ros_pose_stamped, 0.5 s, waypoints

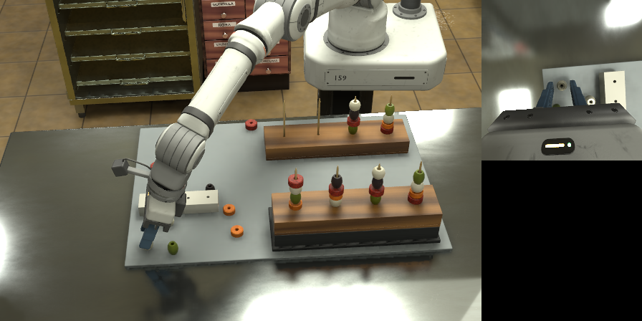R 732 -434 944, 4 -37 -93, -100 -10 0, 32. Camera 1651 -162 1930, -75 -7 -65, -6 100 -4
pose: {position: {x: 0.7318, y: -0.4340, z: 0.9435}, orientation: {x: 0.727, y: -0.660, z: 0.141, w: 0.128}}
gripper: {position: 0.0321}

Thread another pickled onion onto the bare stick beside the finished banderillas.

pose: {position: {x: 0.7321, y: -0.4343, z: 0.9257}, orientation: {x: 0.727, y: -0.660, z: 0.141, w: 0.128}}
